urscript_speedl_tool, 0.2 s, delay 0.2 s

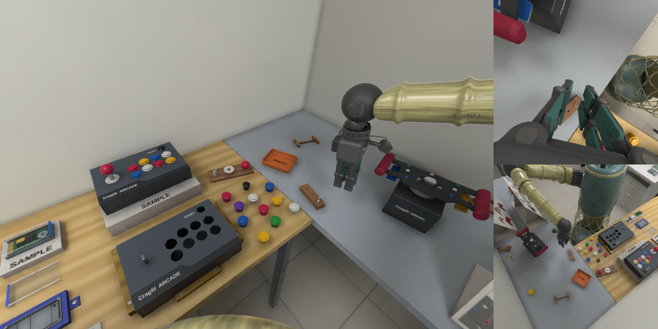R 287 446 452, 10 99 -7, -61 0 -79, 22. Base. Camera 576, 0 65 76, 100 0 0

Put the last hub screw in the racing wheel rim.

speedl(in_tool([-0.051, 0.012, 0.085, 0.04, 0.04, -0.41]), a=5)
rq_move(205)
set_base([0.000, 0.000, 0.00])
